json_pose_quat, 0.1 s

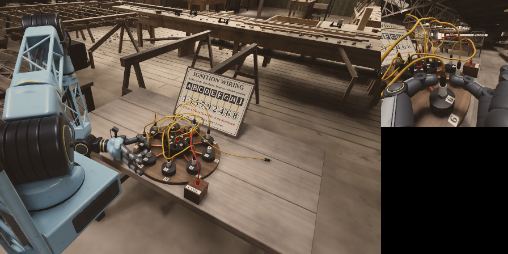R 495 39 965, 46 -89 -1, -89 -46 0, 24, tips 0 -25 158, 30 123 158, 0 22 160, -30 123 158. Base. Camera -121 -454 1621, 75 35 -56, 46 -88 6
{"arm": {"position": [0.495, 0.039, 0.965], "rotation": [0.366, 0.607, -0.368, 0.603], "gripper": 0.024, "thumb": [0.000, -0.025, 0.158], "index": [0.030, 0.123, 0.158], "middle": [0.000, 0.022, 0.160], "ring": [-0.030, 0.123, 0.158]}, "base": [0.000, 0.000, 0.000]}

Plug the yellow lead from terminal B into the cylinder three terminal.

{"arm": {"position": [0.486, 0.056, 0.969], "gripper": 0.023, "index": [0.030, 0.124, 0.158], "middle": [0.000, 0.022, 0.161], "ring": [-0.030, 0.124, 0.157]}}
